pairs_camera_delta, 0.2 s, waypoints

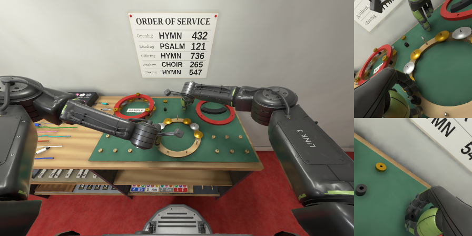R 45 -58 731, -2 69 72, 8 -72 69, 11, tips 15 34 124, 24 60 125, 6 61 125, -10 40 65, -21 39 59. L -88 111 550, -1 70 72, 9 71 -69, 29, tips 15 -25 124, 24 -69 125, 6 -69 125, -10 -41 63, -22 -40 56. Base. Head 0 46. Camera 515, 0 -70 -72

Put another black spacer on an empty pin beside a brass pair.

R: position x=+0 y=+0 z=+0 grip=-11 thumb thumb_x=+0 thumb_y=+7 thumb_z=-2 index index_x=-1 index_y=-2 index_z=-1 middle middle_x=+0 middle_y=-3 middle_z=-1 ring ring_x=+0 ring_y=+0 ring_z=-3 little little_x=+1 little_y=+0 little_z=-2 | L: position x=+0 y=-1 z=-1 rotation rx=-0.1 ry=+0.1 rz=+0.1 grip=-1 thumb thumb_x=+0 thumb_y=+0 thumb_z=+0 index index_x=+0 index_y=+0 index_z=+0 middle middle_x=+0 middle_y=+0 middle_z=+0 ring ring_x=+0 ring_y=+0 ring_z=+3 little little_x=+0 little_y=+0 little_z=+2 | base forward=+0 left=+0 turn_left=+0.0
